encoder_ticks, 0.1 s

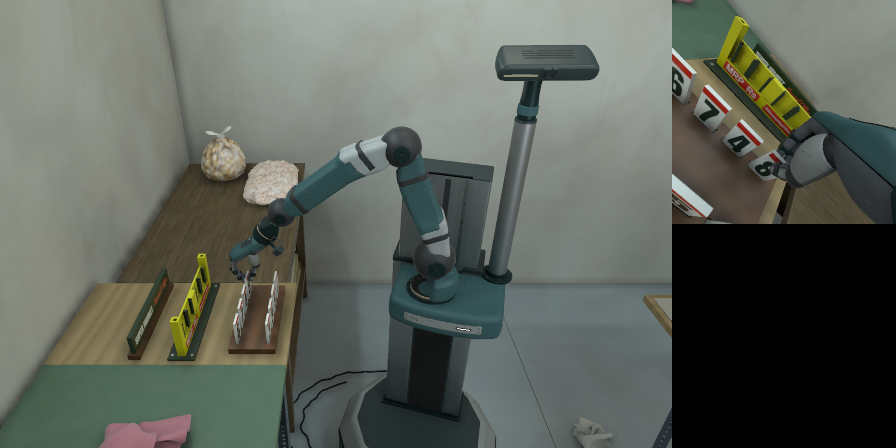R joints 75 12 116 15 -6, 204 -503 929, -6 -2 -100, 33 -94 0, 2, tips 15 38 123, 21 55 124, 5 54 124. Torso joints 519. Base. Camera 1218 105 1803, -81 -27 -52, -31 95 -1
2904,2185,3366,2218,1981,2,15,38,123,21,55,124,5,54,124,519,0,0,2048

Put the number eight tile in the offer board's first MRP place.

2904,2178,3362,2230,1982,0,15,46,121,20,51,123,5,50,122,519,0,0,2048
